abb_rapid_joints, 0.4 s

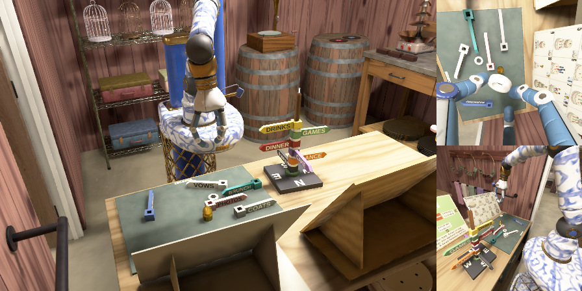R joints -8 21 -32 90 21 65 7, 545 -108 289, 17 8 -98, 81 -58 10, 43, tips 0 -42 147, 2 5 143, -36 20 147. Torso joints 589. Base. Camera 1335 -412 731, -82 32 -48, 38 92 -4
MoveAbsJ [-8.3,21.1,-32.0,90.1,20.6,65.3,6.6], vmax, fine, tool0;
g_MoveTo 43.2;
Set_thumb [0.0,-42.0,147.1];
Set_index [1.8,5.4,143.4];
Set_middle [-35.8,20.3,146.9];
Set_torso [588.8];
Set_base [0.0,0.0,0.0];

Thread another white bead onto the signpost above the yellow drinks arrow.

MoveAbsJ [-17.8,17.7,-35.0,87.0,23.0,78.8,49.0], vmax, fine, tool0;
g_MoveTo 39.5;
Set_thumb [0.0,-39.6,147.5];
Set_index [1.6,2.1,142.5];
Set_middle [-36.0,20.4,146.9];
Set_base [0.1,-0.1,0.0];
